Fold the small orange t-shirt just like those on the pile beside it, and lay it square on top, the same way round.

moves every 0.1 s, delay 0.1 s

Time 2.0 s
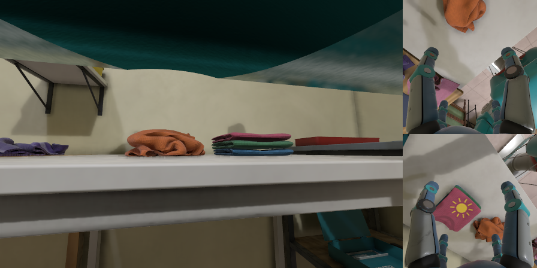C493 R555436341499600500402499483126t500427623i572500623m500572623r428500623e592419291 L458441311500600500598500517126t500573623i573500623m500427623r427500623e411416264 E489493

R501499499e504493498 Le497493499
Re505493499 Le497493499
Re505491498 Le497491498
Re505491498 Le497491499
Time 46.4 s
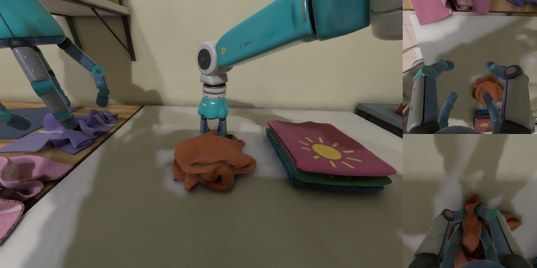C531 R512562348500600500564500423012t500490623i512500624m500516622r491500623e549486290 L456521301508600504436502577073t500543623i544500624m500457623r456500624e390433284 E505531

hold
hold
hold
hold
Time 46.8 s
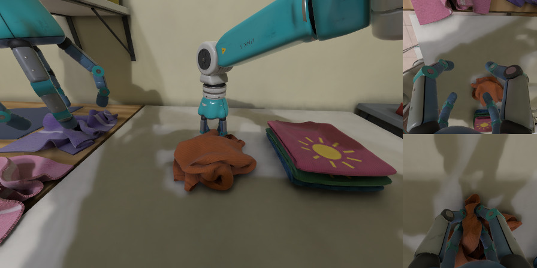C531 R512562348500600500564500423012t500490623i512500624m500516622r491500623e549486290 L456521301508600504436502577073t500543623i544500624m500457623r456500624e390433284 E505531

hold
hold
hold
hold
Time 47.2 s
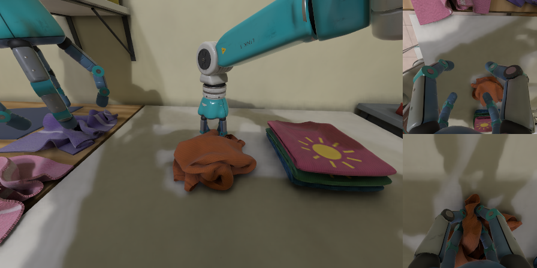C531 R512562348500600500564500423012t500490623i512500624m500516622r491500623e549486290 L456521301508600504436502577073t500543623i544500624m500457623r456500624e390433284 E505531

hold
hold
hold
hold
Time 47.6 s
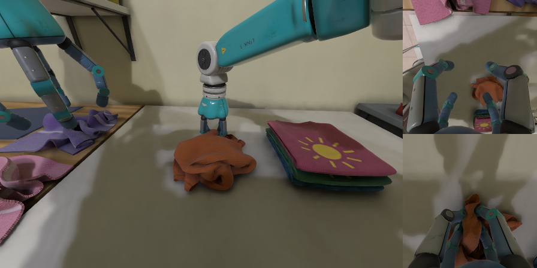C531 R512562348500600500564500423012t500490623i512500624m500516622r491500623e549486290 L456521301508600504436502577073t500543623i544500624m500457623r456500624e390433284 E505531

hold
hold
hold
hold
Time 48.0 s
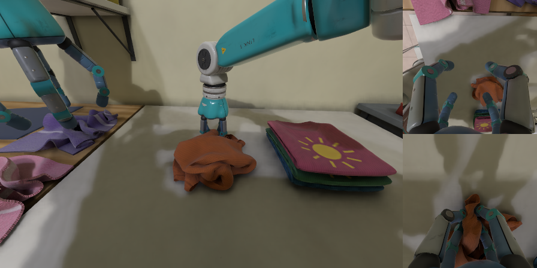C531 R512562348500600500564500423012t500490623i512500624m500516622r491500623e549486290 L456521301508600504436502577073t500543623i544500624m500457623r456500624e390433284 E505531

hold
hold
hold
hold
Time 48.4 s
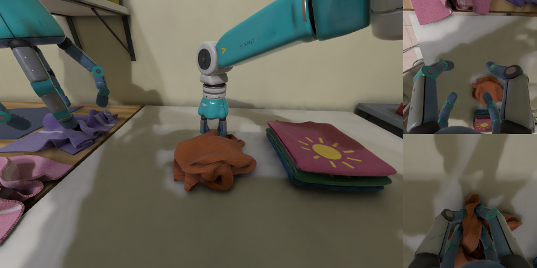C531 R512562348500600500564500423012t500490623i512500624m500516622r491500623e549486290 L456521301508600504436502577073t500543623i544500624m500457623r456500624e390433284 E505531

hold
hold
hold
hold
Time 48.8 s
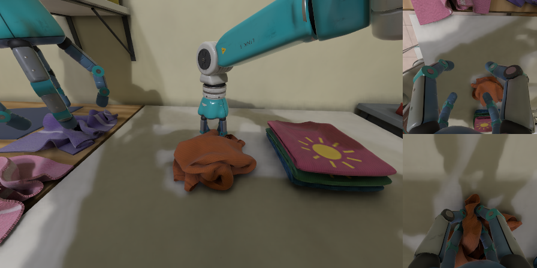C531 R512562348500600500564500423012t500490623i512500624m500516622r491500623e549486290 L456521301508600504436502577073t500543623i544500624m500457623r456500624e390433284 E505531

Rt500512493i482500490m500486493r515500491
Rt500520487i471500480m500475484r525500481
Rt500526480i463500469m500466474r534500470
Rt500526480i463500468
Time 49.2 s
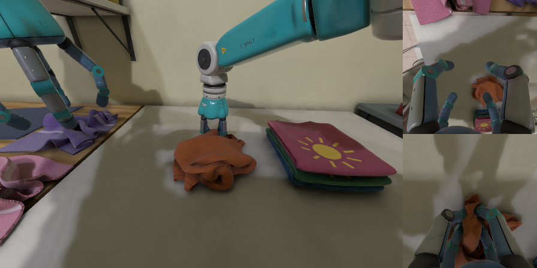C531 R512562348500600500564500423010t500491623i512500623m500514622r492500622e549486290 L456521301508600504436502577073t500543623i544500624m500457623r456500624e390433284 E505531

R500502498
Ri464500469
hold
hold
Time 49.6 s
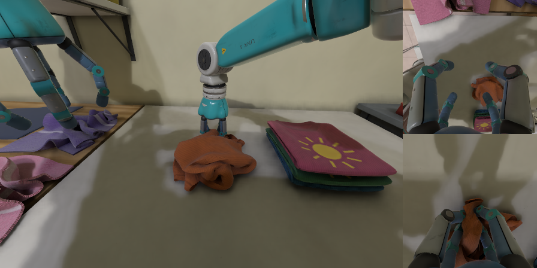C531 R512562348500600501564501423008t500492622i511500623m500513621r493500622e549486290 L456521301508600504436502577073t500543623i544500624m500457623r456500624e390433284 E505531

R500495499
R500491499
R500488499
R500485499
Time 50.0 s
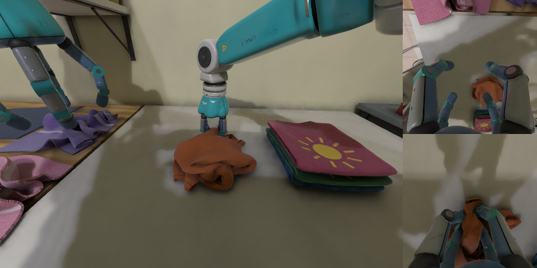C531 R512560348500600500564500423008t500492622i511500623m500513621r493500621e550485290 L456521301508600504436502577073t500543623i544500624m500457623r456500624e390433284 E505531

R501482499
R500482499
R500480499
R500479498501500500500
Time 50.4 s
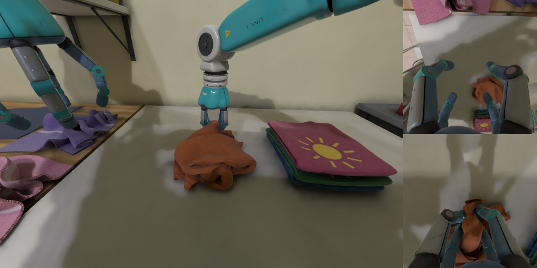C531 R512554348500600500564501423008t500492622i511500623m500513621r493500621e553479292 L456521301508600504436502577073t500543623i544500624m500457623r456500624e390433284 E505531

R500478498502500501500
R500478497503500501500
R500477497503500501500
R499477497503500501500
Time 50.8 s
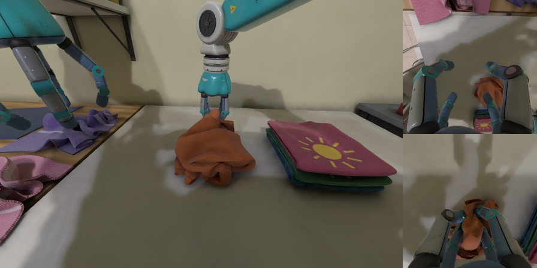C531 R512545348499600503564503423008t500492622i511500623m500513621r493500621e558471293 L456521301508600504436502577073t500543623i544500624m500457623r456500624e390433284 E505531

R499477496502500501500
R499477495502500501500
R499478495503500501500
R499478495503500501500
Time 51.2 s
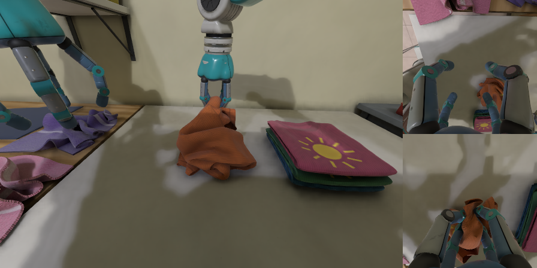C531 R511536346498600507564507423008t500492622i511500623m500513621r493500621e563463293 L456521301508600504436502577073t500543623i544500624m500457623r456500624e390433284 E505531

R499479495502500501500
R499479494502500501500
R499480494502500501500
R499481494502500501500
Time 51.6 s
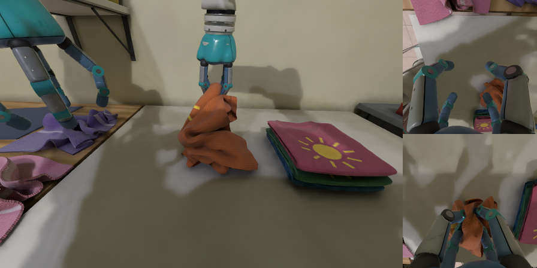C531 R511527344496599511564511424008t500492622i511500623m500513621r493500621e566456293 L456521301508600504436502577073t500543623i544500624m500457623r456500624e390433284 E505531

R499483495502500501500
R499485495502500501500
R499486495502500501500
R499487496
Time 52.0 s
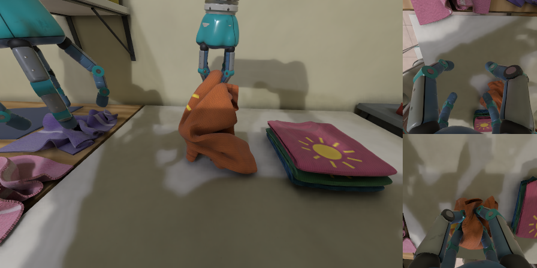C531 R510520342495599514563514424008t500492622i511500623m500513621r493500621e569451292 L456521301508600504436502577073t500543623i544500624m500457623r456500624e390433284 E505531

R499492497
hold
hold
hold
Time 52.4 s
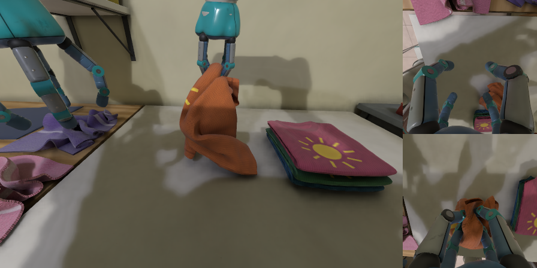C531 R510517341495599515564515424008t500492622i511500623m500513621r493500621e570448291 L456521301508600504436502577073t500543623i544500624m500457623r456500624e390433284 E505531

hold
R500499499501501500500
hold
hold
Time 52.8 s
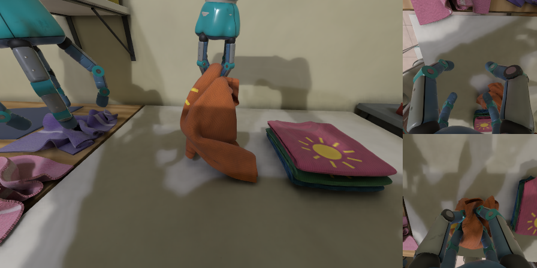C531 R510517341495599516563515424008t500492622i511500623m500513621r493500621e570448291 L456521301508600504436502577073t500543623i544500624m500457623r456500624e390433284 E505531

R500493498501500501500
R500488498502500502500
R500485497502501503500
R501485497503502503500
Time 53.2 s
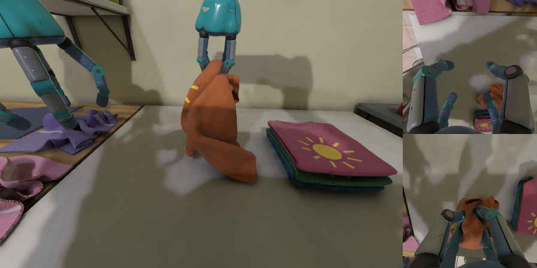C531 R510515341494598518563518424008t500492622i511500623m500513621r493500621e571447291 L456521301508600504436502577073t500543623i544500624m500457623r456500624e390433284 E505531

R501484497503502503500
R500482497503501503500
R500481497504501504500
R500480497504502504500
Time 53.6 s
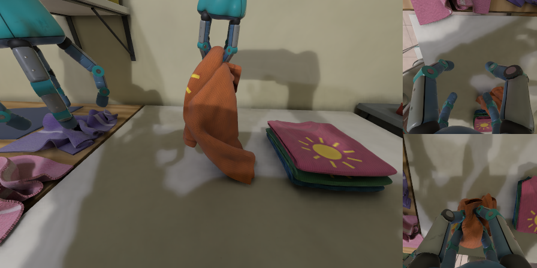C531 R510508340490597522560524424008t500492622i511500623m500513621r493500621e575442289 L456521301508600504436502577073t500543623i544500624m500457623r456500624e390433284 E505531

R500479497504502504500e507485493
R500478496504502504500
R500478496504502504500
R500477496504502504500
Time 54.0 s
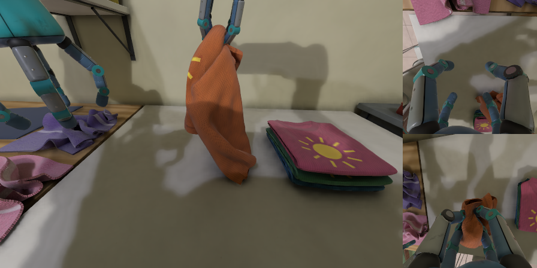C531 R510499339485595529556532424008t500492622i511500623m500513621r493500621e578436286 L456521301508600504436502577073t500543623i544500624m500457623r456500624e390433284 E505531

R500477496504502504500
R500476496504503505500
R500475496505502505500
R500475496505502505500
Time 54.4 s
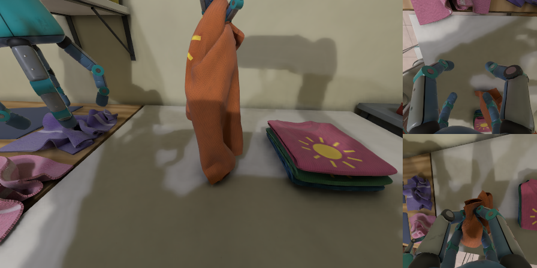C531 R510490338480591535551540424008t500492622i511500623m500513621r493500621e582431283 L456521301508600504436502577073t500543623i544500624m500457623r456500624e390433284 E505531

R500476496505503505500
R500476496505502504500
R501476496504502504500
R500476496504502505500
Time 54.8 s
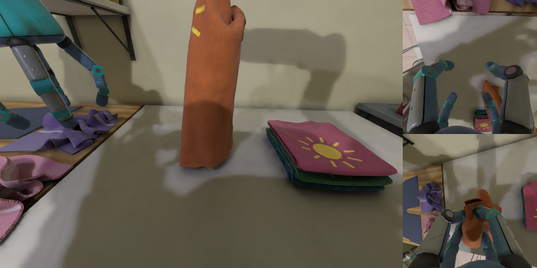C531 R510479337475587543546550426008t500492622i511500623m500513621r493500621e586426279 L456521301508600504436502577073t500543623i544500624m500457623r456500624e390433284 E505531

R500476497505502505500
R500477496505502504500
R500478496504503504500
R500478496504502504500
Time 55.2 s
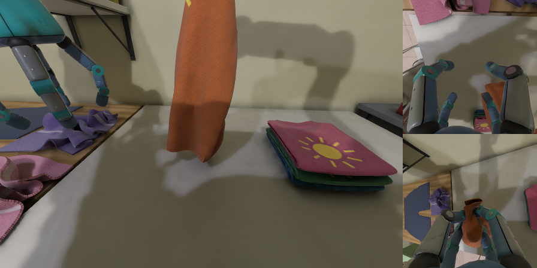C531 R510470336471582550540558428007t500492622i511500623m500513621r493500621e589422275 L456521301508600504436502577073t500543623i544500624m500457623r456500624e390433284 E505531

R500479497504502504500
R500480497504502504500e504491491
R500481496504502504500
R500482496503502504500
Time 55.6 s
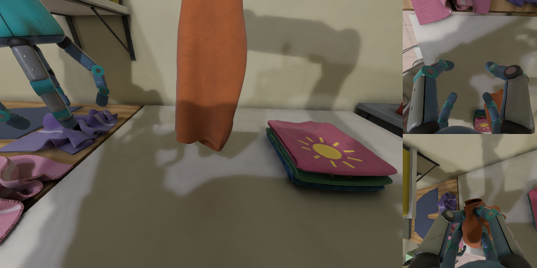C531 R510461335468577556534564431007t500492622i511500623m500513621r493500621e591418272 L456521301508600504436502577073t500543623i544500624m500457623r456500624e390433284 E505531

R500484497503501503500
R500485498503501503500
R500485497503501503500
R500487497503501502500
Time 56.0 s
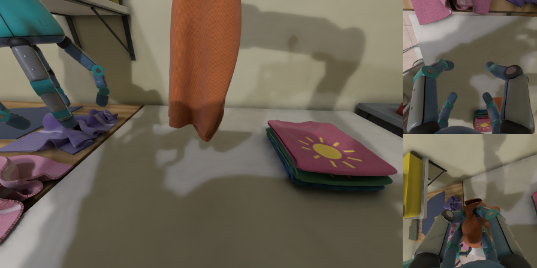C531 R510454334466572560529569433007t500492622i511500623m500513621r493500621e592416269 L456521301508600504436502577073t500543623i544500624m500457623r456500624e390433284 E505531

R500492498
hold
hold
hold
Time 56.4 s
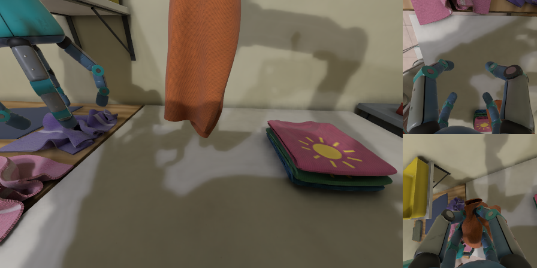C531 R510451334465570562527571435007t500492622i511500623m500513621r493500621e593415268 L456521301508600504436502577073t500543623i544500624m500457623r456500624e390433284 E505531

hold
hold
hold
R500499498
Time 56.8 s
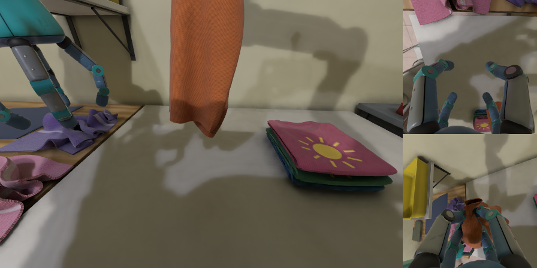C531 R510451334465570562527571435007t500492622i511500623m500513621r493500621e593415268 L456521301508600504436502577073t500543623i544500624m500457623r456500624e390433284 E505531

hold
hold
hold
E500498
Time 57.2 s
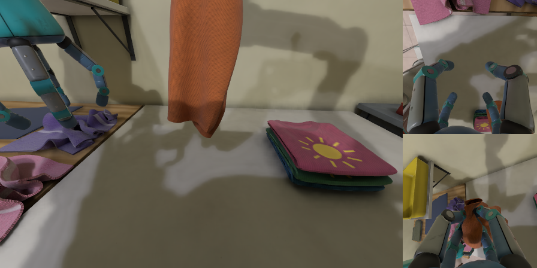C531 R510451333465570562527571435007t500492622i511500623m500513621r493500621e593415268 L456521301508600504436502577073t500543623i544500624m500457623r456500624e390433284 E505531

E499482
E497453
E495424
E494411
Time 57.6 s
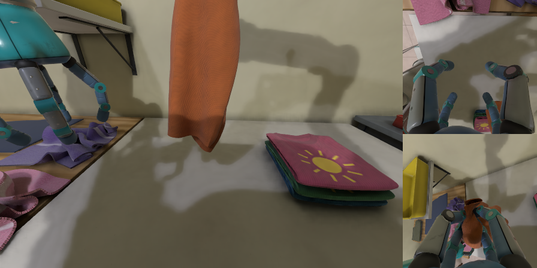C525 R509453333465570562528571435007t500492622i511500623m500513621r493500621e593418268 L456523300508600504436502576073t500543623i544500624m500457623r456500624e389435282 E504525

E495419
E497447
hold
hold
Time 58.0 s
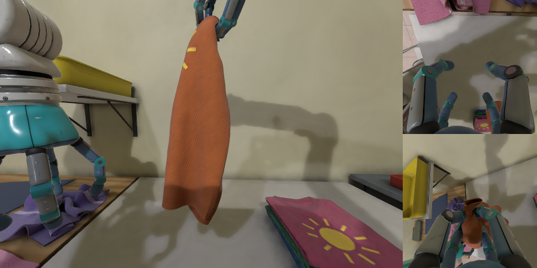C507 R507460333463570561529571436007t500492622i511500623m500513621r493500621e592424270 L454530299508600504434502575073t500543623i544500624m500457623r456500624e388442280 E503507

hold
hold
hold
hold
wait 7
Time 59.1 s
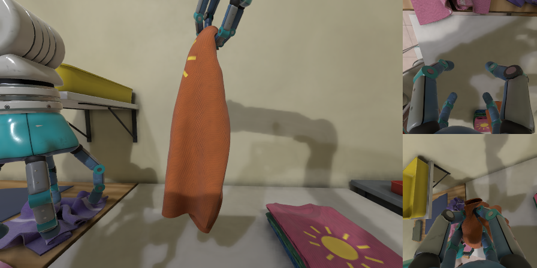C506 R507460333463570561529571436007t500492622i511500623m500513621r494500621e592425271 L454530299508600504434502575073t500543623i544500624m500457623r456500624e388442280 E503506

hold
hold
hold
hold
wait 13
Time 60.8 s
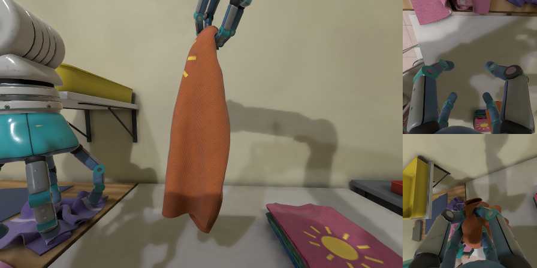C506 R507460333463570561529571436007t500492622i511500623m500513621r494500621e592425271 L454530299508600504434502575073t500543623i544500624m500457623r456500624e388442280 E503506

hold
hold
hold
hold
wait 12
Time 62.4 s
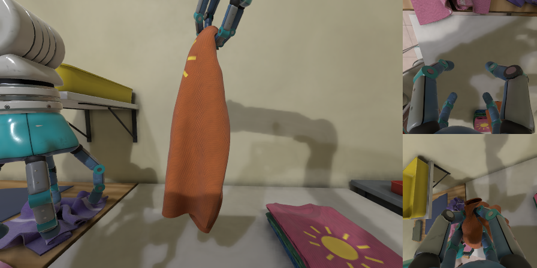C506 R507460333463570561529571436007t500492622i511500623m500513621r494500621e592425271 L454530299508600504434502575073t500543623i544500624m500457623r456500624e388442280 E503506

hold
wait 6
R500498498500498500500 L500498500501500498500
R500498497501495499500 L500497500501499495500
R501498496501493499500 L499496500501499494500
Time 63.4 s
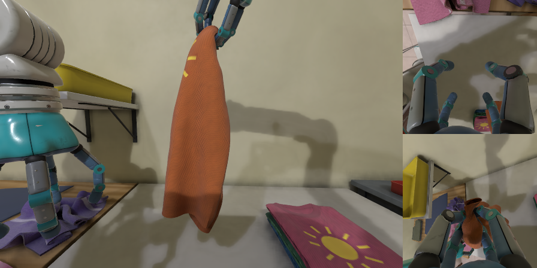C506 R507460333463570561530571436007t500492622i511500623m500513621r494500621e592425271 L454530300509599505434502575073t500543623i544500624m500457623r456500624e388443280 E503506

R501497495501493499500 L499496500502499493500
R501497495502492499500 L499496501502498493500
R501497495502491498500 L499496501502498492500
R502497495501491498500 L500496501502498491500
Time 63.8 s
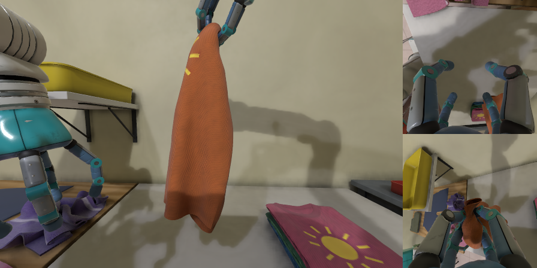C506 R507460332457570558538572442007t500492622i511500623m500513621r494500621e595426271 L454529300519598507433508573073t500543623i544500624m500457623r456500624e382444276 E503506

R502496494501491498500 L500496501502499491500
R502497494502490498500 L499495501502499491500
R501497494502489498500 L499495501503498490500
R501497494502489498500 L499495501503498490500
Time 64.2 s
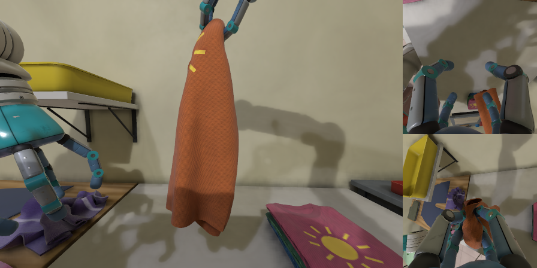C506 R507459330452570553549571449007t500492622i511500623m500513621r494500621e598429271 L454527301532594510433515572073t500543623i544500624m500457623r456500624e376447270 E503506

R502496494502489498500 L499496502503498489500
R502497494502489498500 L500495502503498489500
R501497494502488498500 L500495501502498489500
R501496493502488497500 L499495501502498489500
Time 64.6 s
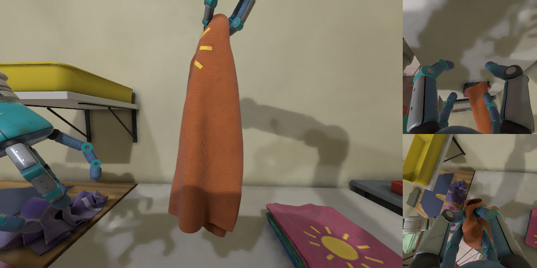C506 R508459327446570546559571460007t500492622i511500622m500513621r494500621e601432272 L454526302546587515433523571073t500543623i544500624m500457623r456500624e370451264 E503506

R502496493502488497500 L499495502503498489500
R502497493502488498500 L499495502503498489500
R502497494502488498500e504505502 L500495501503498488500
R502496494503488498500e502504502 L500496501503498488500
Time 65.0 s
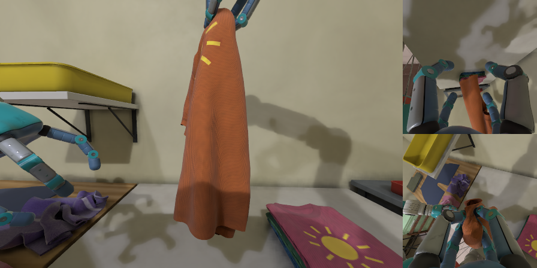C506 R508458324441571538567569474007t500492622i511500622m500513621r494500621e604435273 L454524304560578520436531570073t500543623i544500624m500457623r456500624e365454258 E503506

R501497494502488497500e502505503 L499496501502498489500
R501497494502488497500 L500495502502498489500
R501497494502488498500 L500495502503498489500
R502497494502489498500 L499496501503498490500
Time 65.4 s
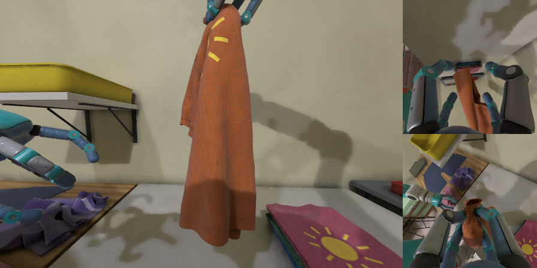C506 R509457322438573529574567490007t500492622i511500622m500513621r494500621e604437274 L455522305572565524440540569073t500543623i544500624m500457623r456500624e362457253 E503506

R502497494502489498500 L500495501503498490500
R501497494502490498500 L500495501502498490500
R501498495502490498500 L500496501502499491500
R500496495501491498500 L501496501502499491500
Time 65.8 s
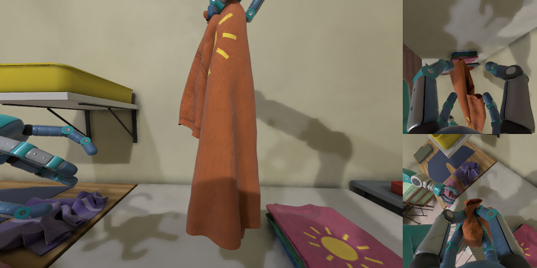C506 R510457319436574521576565504007t500492622i511500622m500513621r494500621e604440276 L455520306580553529444547569073t500543623i544500624m500457623r456500624e360462250 E503506

R501497495501491498500 L501496501502499491500
R501498495501492498500 L500496501503499492500
R501497496501493498500 L500496500502499493500
R501497496502493499500 L500497500502498494500
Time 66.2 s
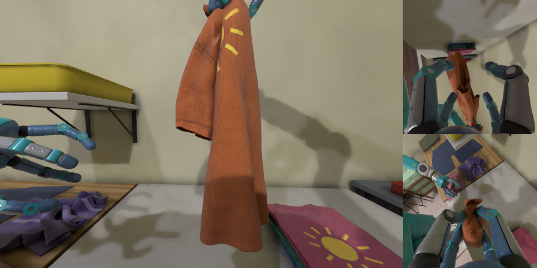C506 R510456317436576513577562515007t500492622i511500622m500513621r494500621e604441277 L455519307585541532449551569073t500543623i544500624m500457623r456500624e358467248 E503506

R501498496501494499500 L500497501502499494500
R500498497501496499500
hold
R500498499500500500500
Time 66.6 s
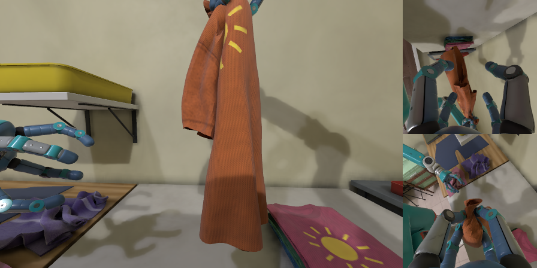C506 R510456316436576509576561523007t500492622i511500622m500513621r494500621e603442278 L455518307588534534452554569073t500543623i544500624m500457623r456500624e357471246 E503506

hold
hold
hold
hold
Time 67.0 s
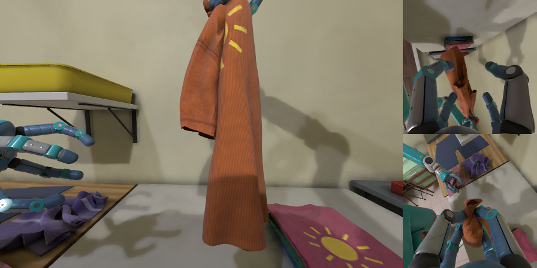C506 R510455316436576509576561523007t500492622i511500622m500513621r494500621e603442278 L455518307588534534452554569073t500543623i544500624m500457623r456500624e357472246 E503506

R500499499
hold
hold
hold
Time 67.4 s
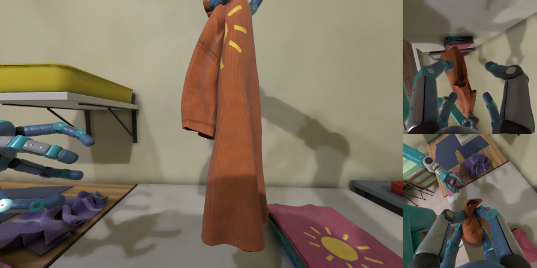C506 R510456316436576509576561523007t500492622i511500622m500513621r494500621e603442278 L455518307588534534452554569073t500543623i544500624m500457623r456500624e357472246 E503506

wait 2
L503494498499500499500t500502500i501500500m500498500r499500500
L507488496499500498500
L509485495499500498500t500502500
L509485495499500498500
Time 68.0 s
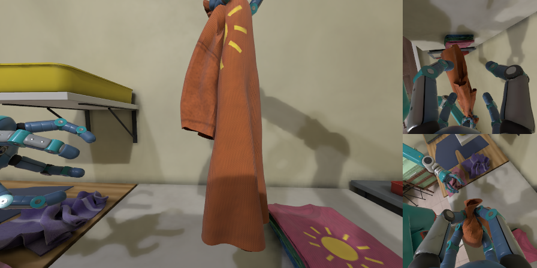C506 R510456316436576509576561523007t500492622i511500622m500513621r494500621e603442278 L456516306588533534453555569075t500544623i544500624m500456623r456500624e357471246 E503506

L510484496499500498500
L511483496499500497500
L512483496498501497500
L513484496498501497500
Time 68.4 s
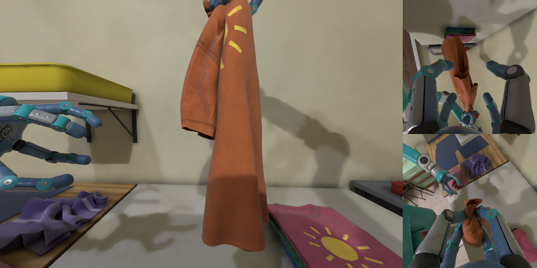C506 R510456316436576509576561523007t500492622i511500622m500513621r494500621e603442278 L460509305589531533455558568076t500545623i544500624m500455623r455500624e357469247 E503506

L515484496498501497500
L515484497498501496500
L516485498498500496500
L517486497498500497500
